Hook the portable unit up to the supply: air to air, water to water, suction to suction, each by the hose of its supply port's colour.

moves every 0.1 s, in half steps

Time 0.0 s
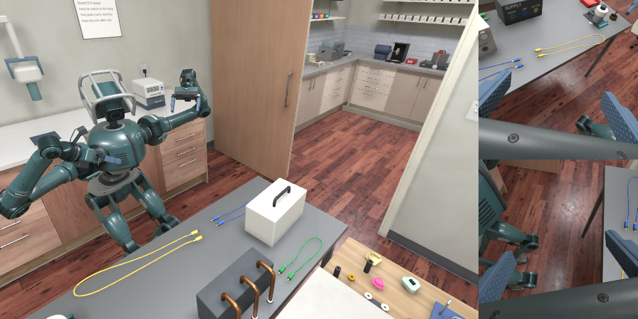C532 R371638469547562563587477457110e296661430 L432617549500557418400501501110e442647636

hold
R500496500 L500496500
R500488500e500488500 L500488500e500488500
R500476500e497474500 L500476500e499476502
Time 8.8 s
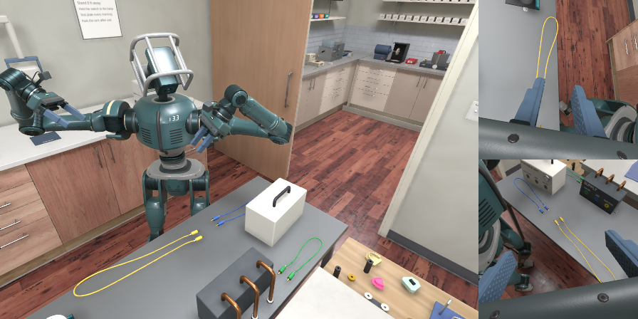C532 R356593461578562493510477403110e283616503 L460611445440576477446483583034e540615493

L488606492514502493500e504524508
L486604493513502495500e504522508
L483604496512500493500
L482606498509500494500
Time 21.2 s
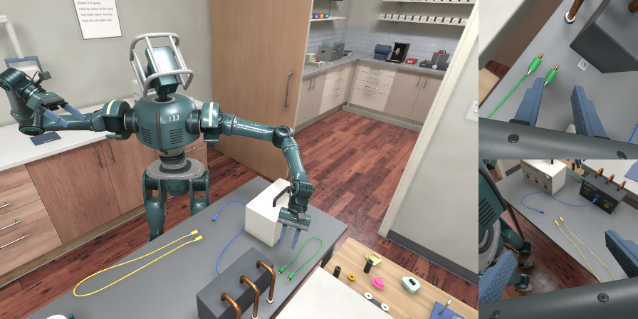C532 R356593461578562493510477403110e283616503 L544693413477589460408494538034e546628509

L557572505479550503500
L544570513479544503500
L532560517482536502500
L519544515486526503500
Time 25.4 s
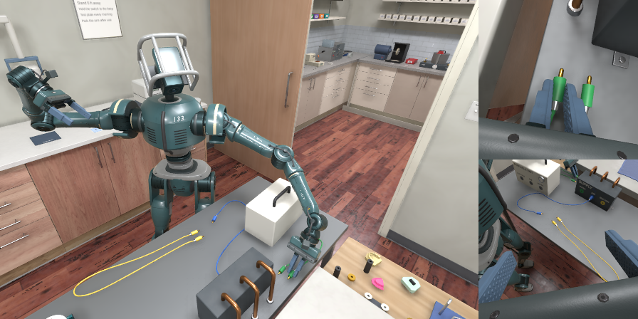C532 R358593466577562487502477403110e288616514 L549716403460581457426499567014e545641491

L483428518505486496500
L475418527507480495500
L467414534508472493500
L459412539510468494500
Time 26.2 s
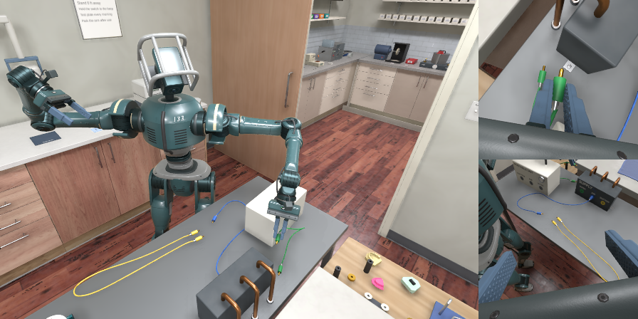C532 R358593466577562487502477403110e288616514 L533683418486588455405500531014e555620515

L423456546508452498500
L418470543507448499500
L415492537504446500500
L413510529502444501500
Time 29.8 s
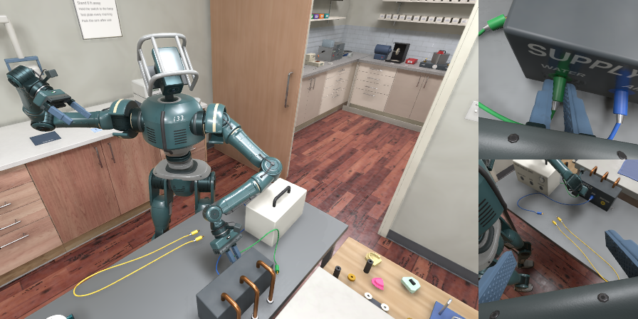C532 R357593467577562487502477403110e288616514 L500710406547577457432501427014e531649475

L532494468490498494500
L533492466488498493500
L533492466
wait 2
L522494478495498497500
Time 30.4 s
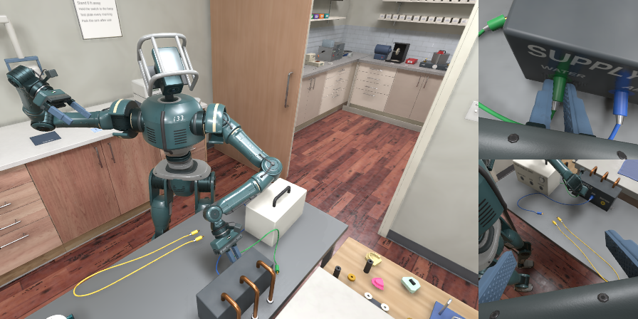C532 R357593467577562487502477403110e288616513 L500710406547577457432501427014e531649475

L511498488501500498500e500490496
L505500496
L500500500497498498511
L500500500
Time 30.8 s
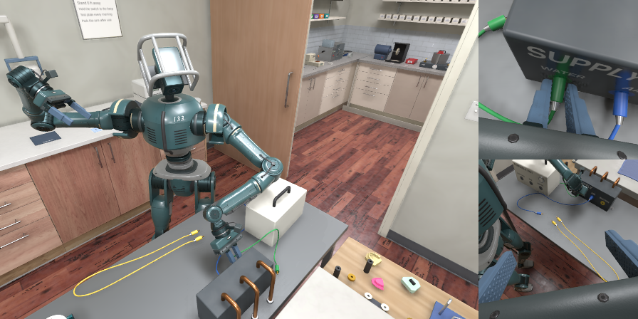C532 R358593466577562487502477403110e288616514 L500710406547578458432501427022e532648474

hold
hold
L499500502500500500509
L495494504
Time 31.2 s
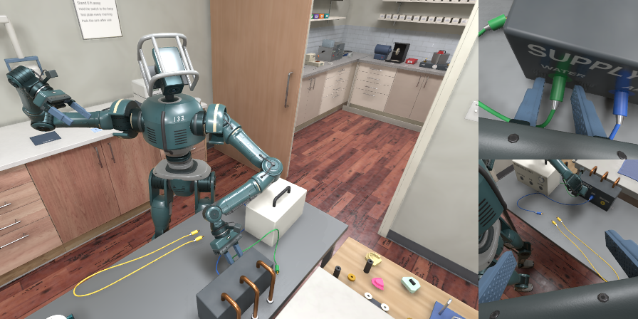C532 R358593466577562487502477403110e288616514 L500710406547578458432501427034e531648474

L493486508502502501500
L494470519504504505500
L496458532510506510500
L504450541517512519500
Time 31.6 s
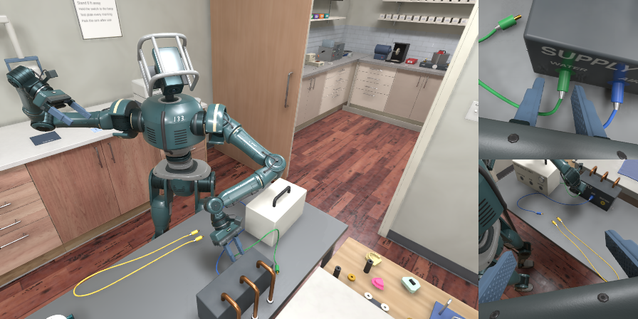C532 R358593466577562487502477403110e288616514 L498703411541582460429501429034e534646476

L515446547523518524500
L532438546529522526500
L544436541531528527500
L559438526529532526500
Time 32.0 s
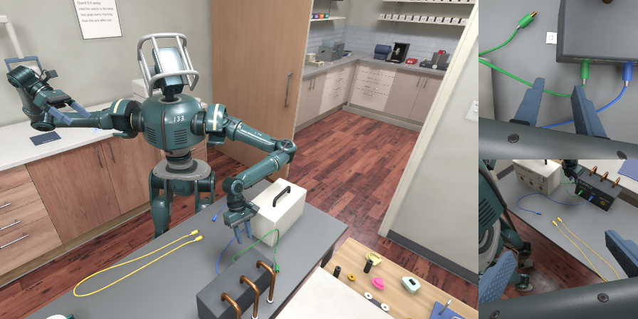C532 R358593466577562487502477403110e288616514 L506690420519594473417500444034e546634488

L569448512528536520500
L578468496523538516500
L580494485517538510500
L576526479510538503500
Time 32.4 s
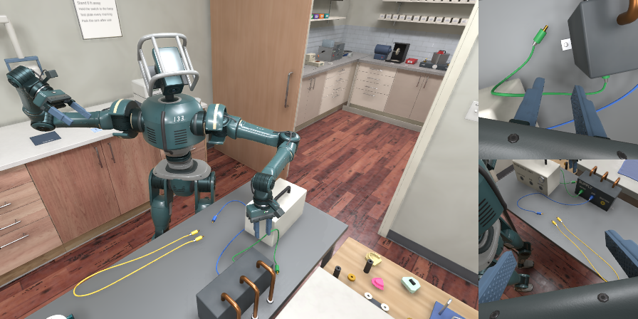C532 R358593466577562487502477403110e288616514 L522685419503599484405498468034e550628496

L568552477503536499500
L556574479497532498500
L543584485493526496500
L531586490490522497500
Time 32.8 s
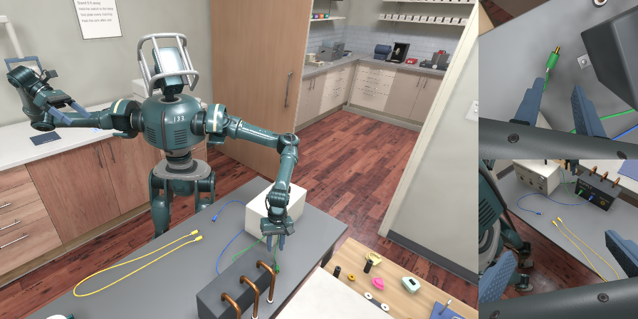C532 R358593466577562487502477403110e288616514 L533701415501598482401499489034e550631497

L523580492490518497500
L515562494492512498500
L509538496494506499500
L504516498
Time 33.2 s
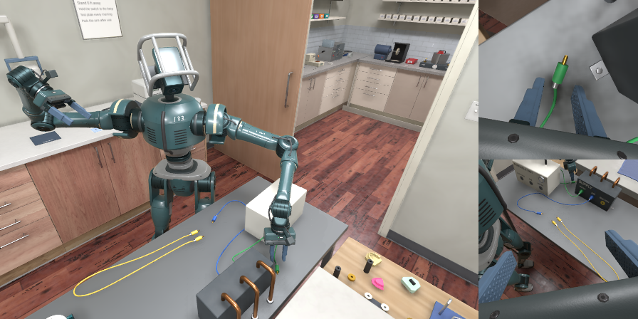C532 R358593466577562487502477403110e288616514 L537712414501597476400500496034e549634497

hold
hold
hold
L499504497500504500500
L498510495500510500500
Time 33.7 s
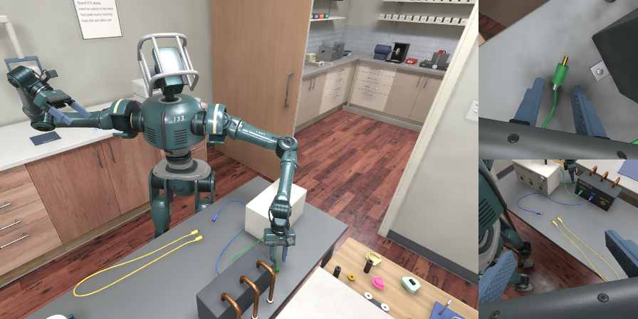C532 R358593466577562487502477403110e288616514 L536713413500597476400500499034e549634496

L499520490500514500500
L500526488500514500500
L499528490500510500500
L500524491498508499500
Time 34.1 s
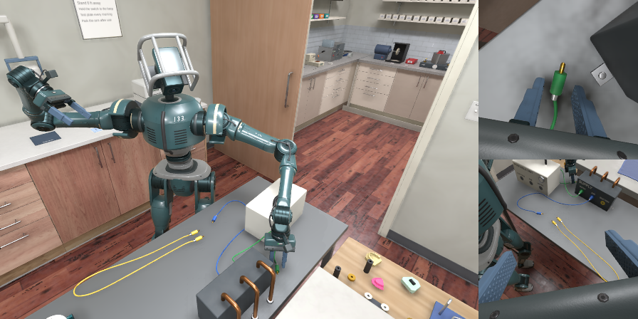C532 R358593466577562487502477403110e288616514 L536718411498597476400500507034e548637494

L499518493e495500488
L499514497e496502491
Le498500495
hold
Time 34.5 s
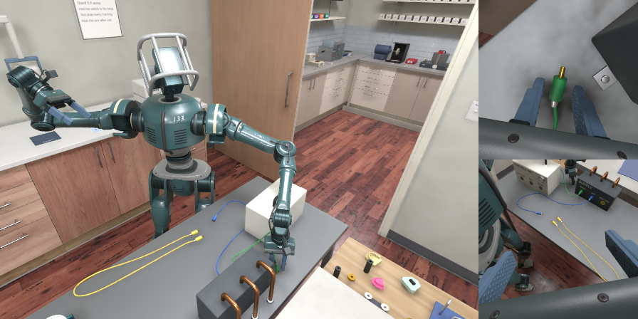C532 R358593466577562487502477403110e288616514 L536720410498597476400500509034e547638492

hold
L500498500500500500466
hold
hold
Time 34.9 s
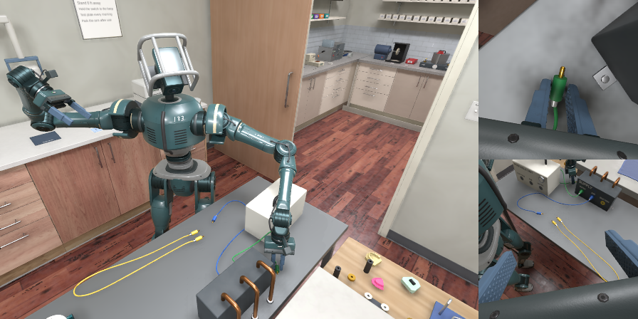C532 R358593466577562487502477403110e288616514 L536720410498597476400500509016e547638492

hold
hold
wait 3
L500492500
L500484500502498501500
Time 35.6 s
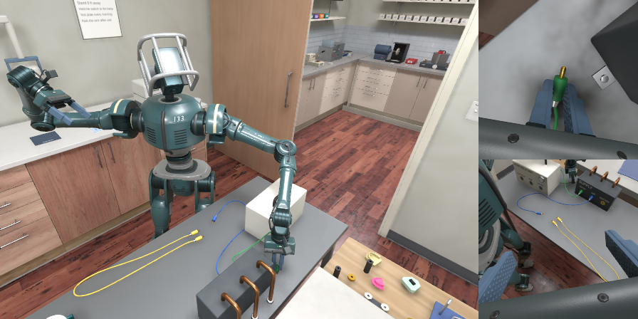C532 R358593466577562487502477403110e288616514 L536719410498597476400500509014e547637492

L501470498
L501458498
L500444500
L499436502
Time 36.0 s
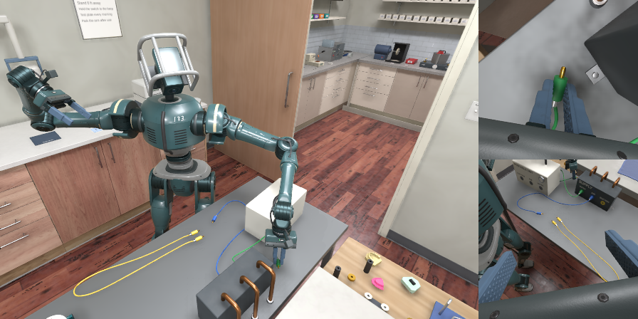C532 R358593466577562487502477403110e288616514 L536709410498597476400500508014e548634494

L496434507501498498500
L489438515504494498500
L477438528510486494500
L465438542514480492500
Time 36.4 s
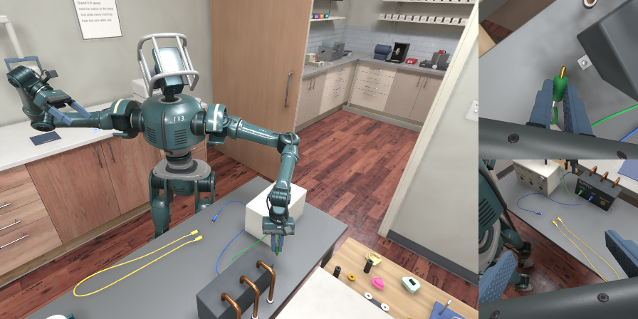C532 R358593466577562487502477403110e288616514 L533696415503598481400503501014e550630497

L453442551515476490500
L443450553514472492500
L434456552513470494500
L426462553511468497500
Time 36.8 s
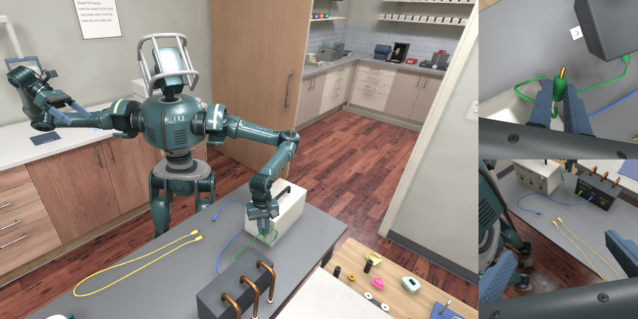C532 R358593466577562487502477403110e288616514 L520685426511599491402509481014e550628497

L425470552506470501500
L427476551502472504500
L428482558497472505500
L429488563494472506500
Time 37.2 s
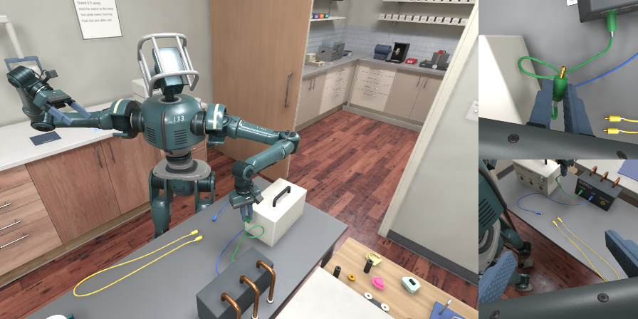C532 R358593466577562487502477403110e288616514 L505680438510599493408507461014e550628496

L438492564492474507500
L454494557492480507500
L469496542493486505500
L480500530495490504500
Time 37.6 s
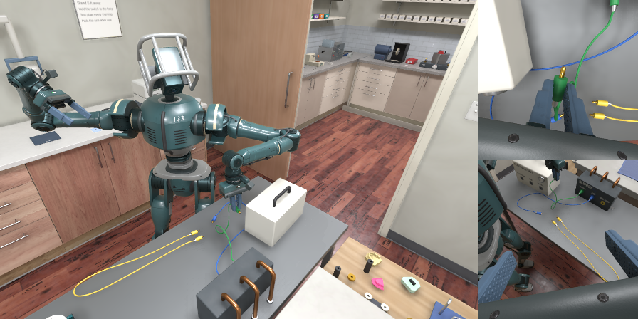C532 R358593466577562487502477403110e288616514 L496679449508599488414501449014e552626500

L491500516
hold
hold
hold
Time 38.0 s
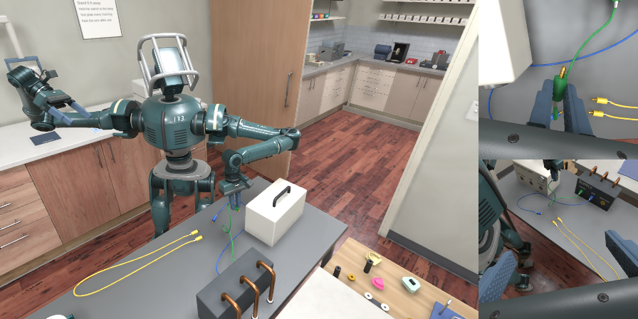C532 R358593466577562487502477403110e288616514 L495679450507599488415500447014e552626501

hold
hold
hold
hold
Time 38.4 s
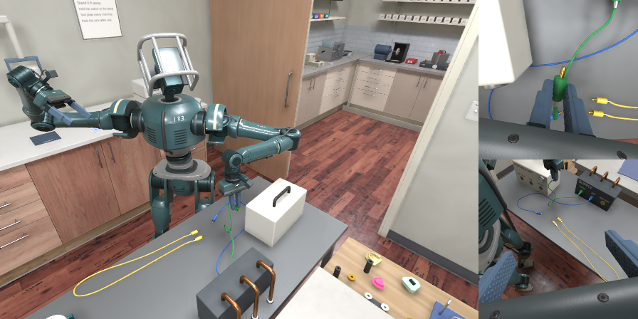C532 R358593466577562487502477403110e288616514 L495679450507599488415500448014e552626501

hold
hold
hold
hold
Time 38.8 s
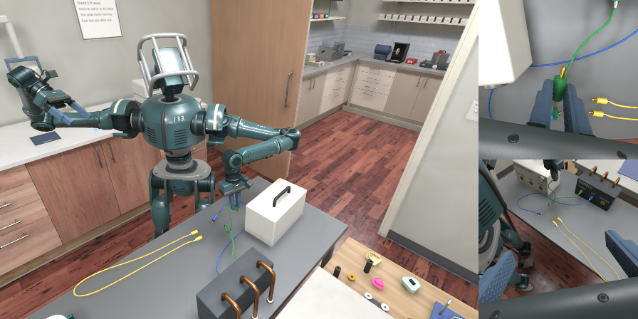C532 R358593466577562487502477403110e288616514 L495679450507599488415500448014e552626501

hold
hold
hold
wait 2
L498500499
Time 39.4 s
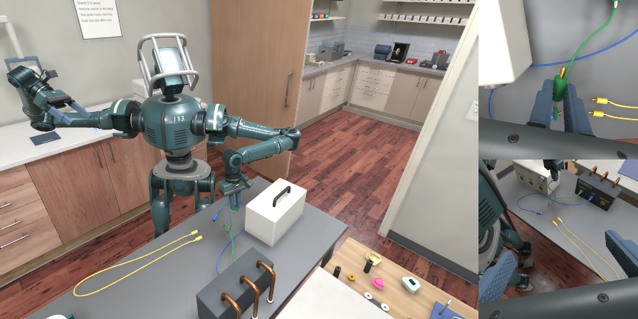C532 R358593466577562487502477403110e288616514 L495679450507599488415500448014e552626501

L497500498 B500500501
L495500497498502499500 B500500503
L496500495 B500500504
L494500494500502500500 B500501504
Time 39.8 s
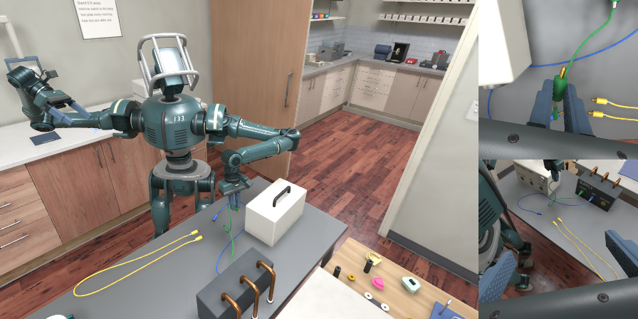C532 R358593465577562488503477403110e288616513 L495679450508599487415500448014e552627501

L492500493 B499501505
L491500492500502500500 B499501507
L488500493500504500500 B499501508
L485500491500504500500 B500501509
